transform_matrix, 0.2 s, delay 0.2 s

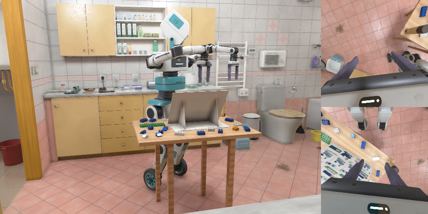R 385 34 312, 0 0 -100, 14 99 0, 81. L 417 468 306, 0 0 -100, 0 -100 0, 128. Base. Camera 1473 -1578 475, -69 70 -19, 71 70 -1
right matrix: -0.990 0.141 -0.002 0.385 0.141 0.990 -0.001 0.034 0.002 -0.002 -1.000 0.312; gripper: 0.081
left matrix: 1.000 0.000 0.000 0.417 0.000 -1.000 0.000 0.468 0.000 0.000 -1.000 0.306; gripper: 0.128
base: 0.000 0.000 0.000

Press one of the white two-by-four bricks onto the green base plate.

right matrix: -0.812 0.583 0.002 0.407 0.583 0.812 -0.001 0.040 -0.002 0.000 -1.000 0.215; gripper: 0.043
